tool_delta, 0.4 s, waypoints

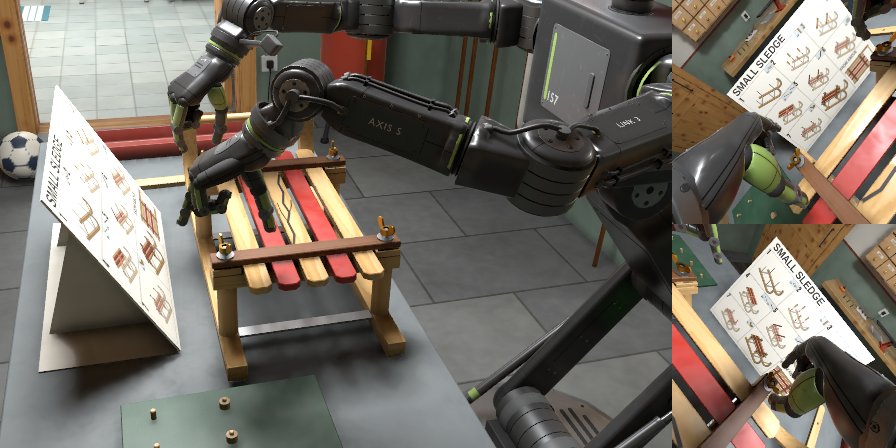R -203 498 1138, 0 100 1, -81 1 -59, 28, tips 15 17 124, 15 76 125, 6 44 75, -10 40 66, -21 39 60. L -128 496 873, 0 100 1, 100 0 -8, 71, tips 15 12 123, 15 -105 124, 6 -43 74, -10 -40 66, -21 -39 59. Base. Camera 703, 2 49 87, 100 -4 0

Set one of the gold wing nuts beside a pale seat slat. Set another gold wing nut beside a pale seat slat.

R500500500500500500531t500477500i500523500r500500500l500500501 L500500500500500500499t500500500i500500500m500500500r500499500l500500501 B500500500
